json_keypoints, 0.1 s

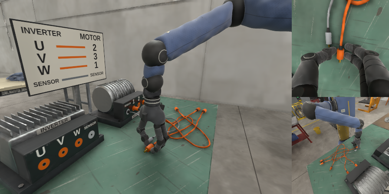R 704 -83 22, 1 0 -100, -100 -8 -1, 22, tips 0 -23 176, 15 22 178, -15 22 178. Base. Camera 360 299 389, 67 -68 -30, -71 -70 1
{"arm": {"points": [702.9, -82.7, 142.0, 724.7, -81.5, 22.1, 682.6, -84.9, 21.9], "thumb": [0.0, -22.9, 176.4], "index": [15.2, 21.8, 177.8], "middle": [-15.2, 21.8, 177.7]}, "base": [0.0, 0.0, 0.000]}

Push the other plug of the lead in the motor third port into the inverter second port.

{"arm": {"points": [701.3, -83.7, 139.7, 718.8, -83.0, 19.8, 684.7, -85.7, 19.7], "thumb": [0.0, -17.9, 176.4], "index": [15.2, 17.8, 177.8], "middle": [-15.2, 17.8, 177.7]}}
